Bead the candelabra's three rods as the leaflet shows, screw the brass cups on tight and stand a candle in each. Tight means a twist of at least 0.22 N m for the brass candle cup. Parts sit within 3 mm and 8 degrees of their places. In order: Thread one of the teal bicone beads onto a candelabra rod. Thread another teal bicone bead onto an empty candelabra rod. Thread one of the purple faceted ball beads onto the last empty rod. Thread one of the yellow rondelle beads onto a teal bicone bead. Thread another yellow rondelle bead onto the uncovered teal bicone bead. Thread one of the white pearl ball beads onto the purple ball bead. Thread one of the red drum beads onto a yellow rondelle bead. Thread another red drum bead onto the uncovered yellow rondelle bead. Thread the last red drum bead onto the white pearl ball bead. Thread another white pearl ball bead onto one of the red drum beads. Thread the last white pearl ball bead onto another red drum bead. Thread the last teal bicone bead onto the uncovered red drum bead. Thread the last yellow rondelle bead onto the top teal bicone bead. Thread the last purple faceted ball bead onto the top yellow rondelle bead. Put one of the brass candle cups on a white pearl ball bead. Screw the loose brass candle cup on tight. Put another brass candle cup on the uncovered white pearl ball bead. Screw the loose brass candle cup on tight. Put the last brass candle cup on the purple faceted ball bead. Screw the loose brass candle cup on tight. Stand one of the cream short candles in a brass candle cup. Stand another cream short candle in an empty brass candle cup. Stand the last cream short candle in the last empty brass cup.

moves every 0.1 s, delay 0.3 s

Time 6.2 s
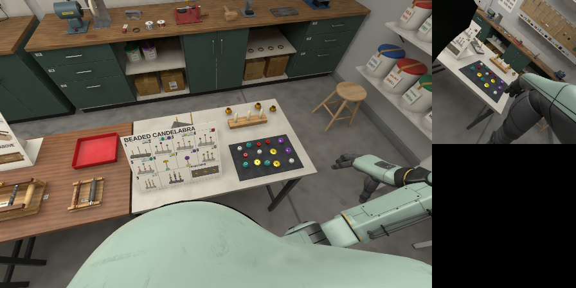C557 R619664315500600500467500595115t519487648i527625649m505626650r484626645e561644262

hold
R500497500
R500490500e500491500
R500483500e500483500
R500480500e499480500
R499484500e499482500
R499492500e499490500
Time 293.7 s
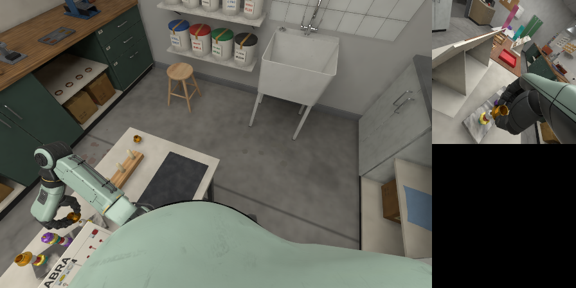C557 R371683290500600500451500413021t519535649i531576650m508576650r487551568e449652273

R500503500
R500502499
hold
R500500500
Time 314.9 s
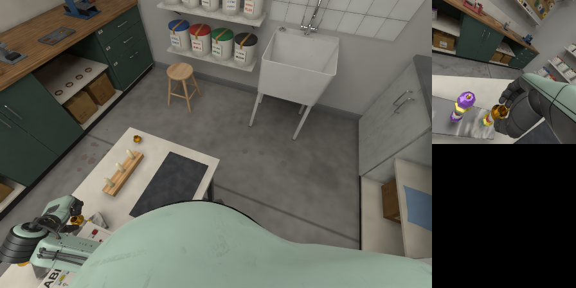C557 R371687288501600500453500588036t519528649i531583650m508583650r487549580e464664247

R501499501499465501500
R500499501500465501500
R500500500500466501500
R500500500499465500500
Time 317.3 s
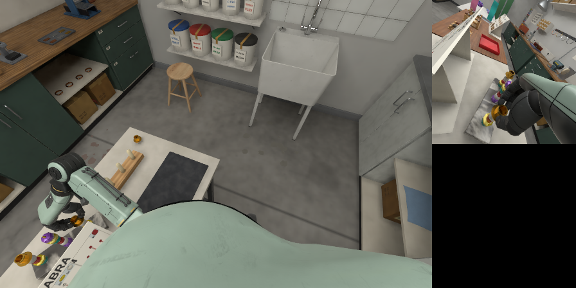C557 R371687288501600500417500444022t518535648i531577650m508576649r487549573e459658266

R500500500501536501500t502509498
R500500500500535500500r500501498
R500500500501535500500
R500500500501535500500
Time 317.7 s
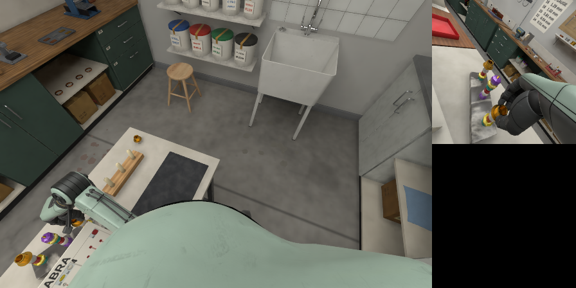C557 R372687288500600500400500500021t519536648i531576650m508576649r487550569e469664256

R500500500501534500500
R500500500500534500500
R500500500500535499500
R499500500500536499500
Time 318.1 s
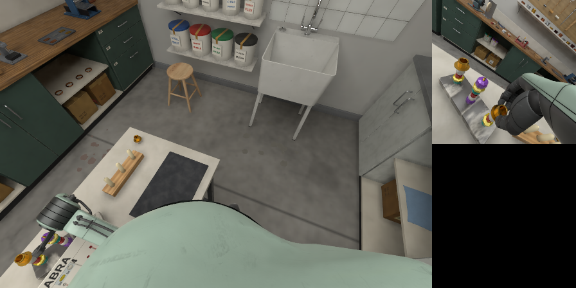C557 R372687288500600500415500552021t519535648i531576650m508575649r487551567e473666250

R499500500500537499500
R500500500500539499500
R500501501500542499500
R500500501500537499500t502507498i500497499m500498499
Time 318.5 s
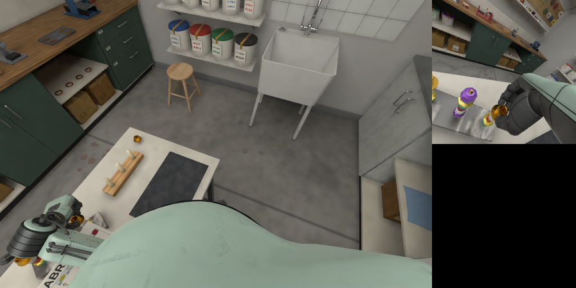C557 R372687288500600499455500589021t519535648i530576650m508575649r487551567e468665247

R500500501500521499500t500502500i500499500m500499500
R500500501500507499500t501500500i500501500m500501500
Rt501500500m500501500
Rt501500500i500502500m500502500
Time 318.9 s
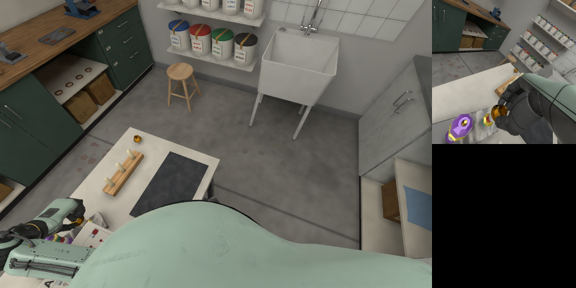C556 R372687288499600500509500600022t519535648i531576650m508575649r487551567e455660247

Ri500502500
Rt500497500i500504500m500504500
Rt501494499i500506500m500506500r500498504
Rr500499506
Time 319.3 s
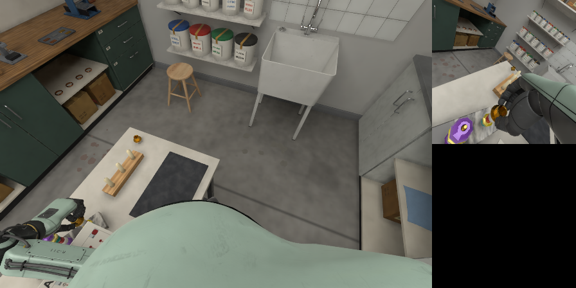C557 R372687288500600500512500599026t519533649i531578650m508577650r487551567e452659247

Rt501498500m500503500r500499506
Rr500499507
R500500500500494500500m500501500r500499506
R500500500500478500500t500501500
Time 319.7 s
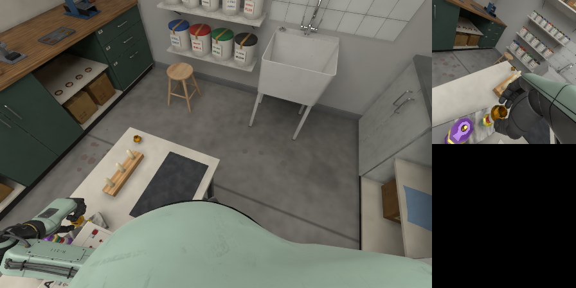C557 R372687288500600500512500599037t519527648i531583650m508583650r487550572e452659246

R501500500500463500500r500500502
R501500500500459501500
R501500500500460501500
R501500499500461501500
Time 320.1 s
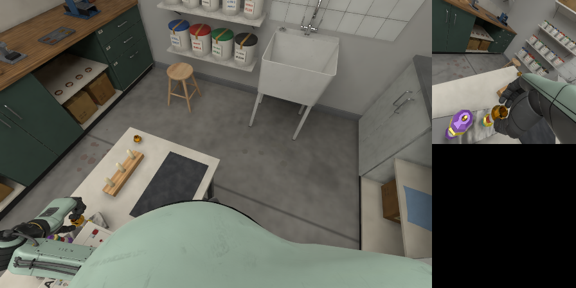C557 R372687288501600500489500599037t520528649i531584650m508584650r487549579e457661247

R500500500500463501500
R500500500500465501500
R500500500500466501500
R500499501499466501500
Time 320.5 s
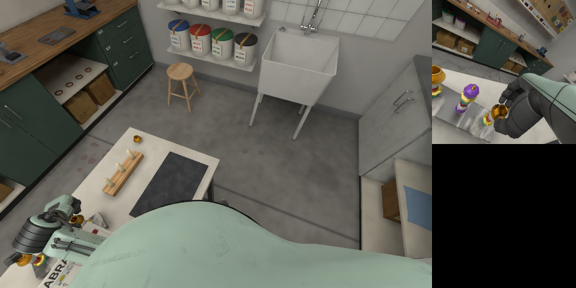C557 R372687288501600500434501575036t520528649i531584650m508584650r487549579e469665248

R501500501499465501500
R500500500500465501500
R499500500500465500500
R500500500499463500500
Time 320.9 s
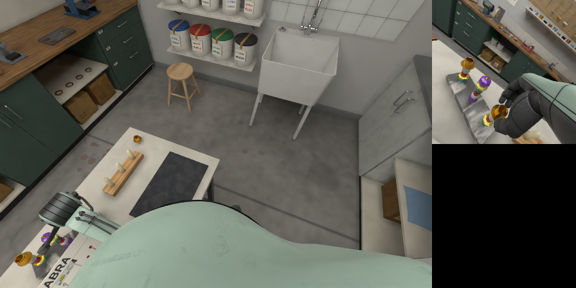C557 R372687288500600500405500531036t520528649i531584650m508584650r487549579e473666251

R500500501499462500500
R500500501499460500500
R500500500499459500500i500499500m500499500
R500499500499457500500t500504500i500495500m500496500
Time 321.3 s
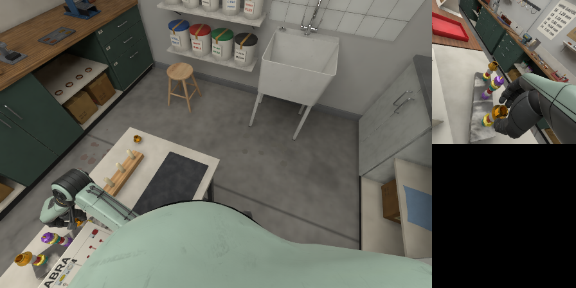C557 R372687288500600501403500475036t520528649i531584650m508584650r487549579e468664258

R500499500500456499500t500508500i500492500m500493500
R500499500500466499500t500510500i500495500m500495500
R500499500499484499500t500504500i500494500m500495500
Rt500499500i500498500m500498500
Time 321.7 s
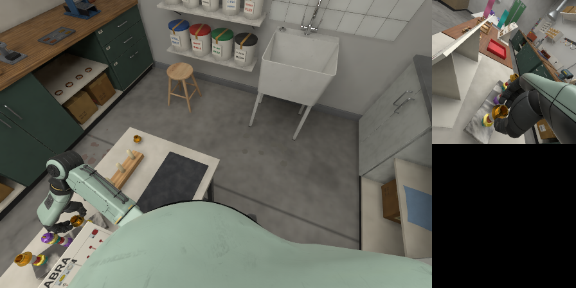C557 R372687288499600500438500422031t520530649i531581650m508581650r487549579e457657268

Rt499503499i500497499
R500500500t500508498i499496499m500498499r500500497
Ri499497499r500500496
R500500500500510500500t500508498i499496499m500497499
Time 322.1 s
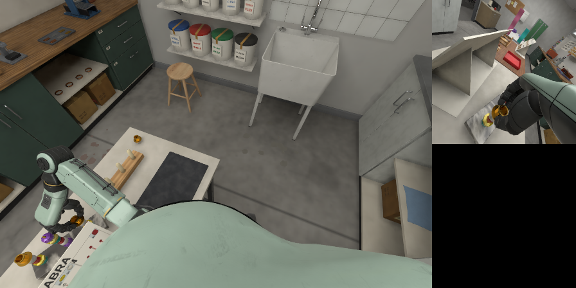C557 R372687288500600500457500410024t520534649i531576651m508577650r487549579e449652272

R500500500500529500500r500500497
R500499500500541500500t500508498m499496499r500500497
R501499499500542501500t501509498i499495499r500500497
R500500499501541501500t502510498r500501497
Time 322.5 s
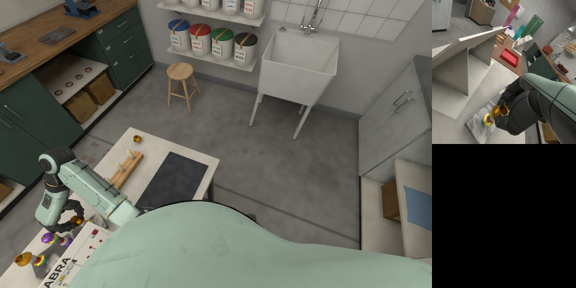C557 R372687288501600500445500416022t519535648i531576650m509577650r487549576e451653271

R500500500501540500500m500495498r500501497
R500500500500538500500i499495498r500501497
R500500500500537500500m500496498r500501497
R500500500501536500500
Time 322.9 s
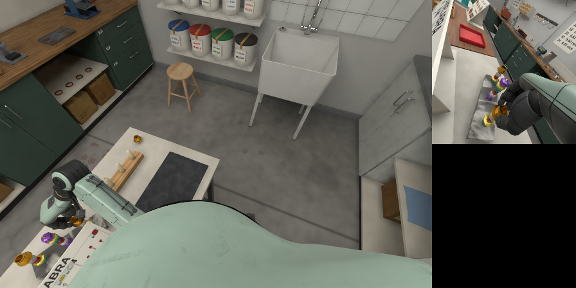C557 R372687288500600500404500474021t519536648i531576650m508576650r487550571e467663259

R500500500501535500500
R500500500501534500500r500501499
R500500500501534500500
R500500500500534500500
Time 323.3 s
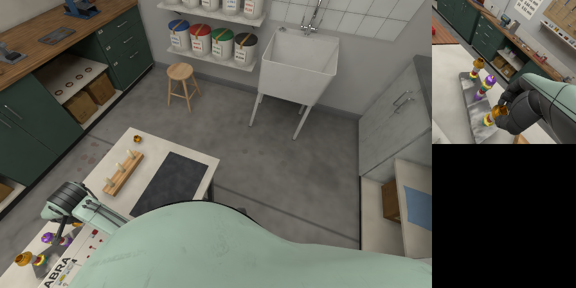C557 R372687288500600499404501529021t519536649i531576650m508576649r487551568e473666252

R500500500500534500500
R500500500501536500500
R500500501501537499500
R500500501500538499500
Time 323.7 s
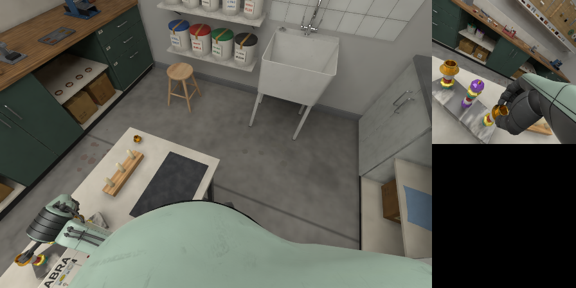C557 R372687288500600499428500569021t519536649i531576650m508576649r487551567e472666249

R500500501500541500500
R500500501500541499500t502509498m500497499
R500500501500528499500t501504500i500498500m500499500
R500500501500511499500t500500499i500501500m500501500
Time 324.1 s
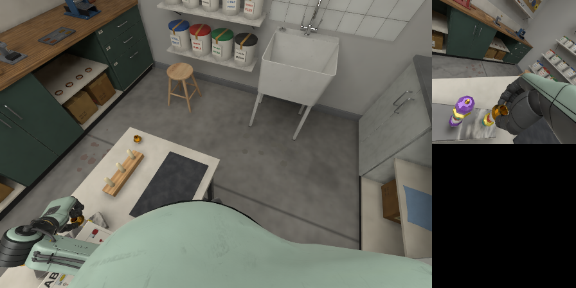C556 R372687288499600500478500598021t519536649i531576650m508576649r487551567e463663247

Rt501500500
Rt501500500i500501500m500501500
Rt501500500i500501500m500501500
R500500500t500499500i500503500m500503500
